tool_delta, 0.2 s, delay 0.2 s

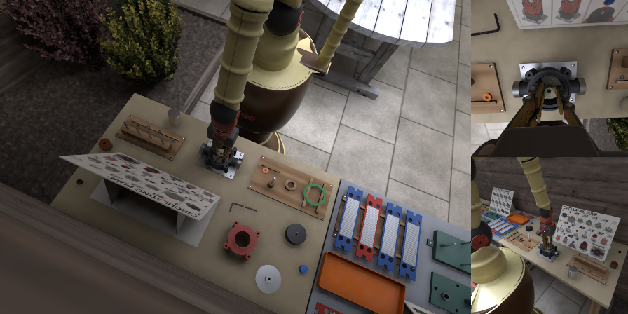R 22 895 427, 0 100 0, -92 -1 40, 25. Base. Camera 1756, 8 91 42, 100 -8 0

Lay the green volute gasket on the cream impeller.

R500500495500500500500
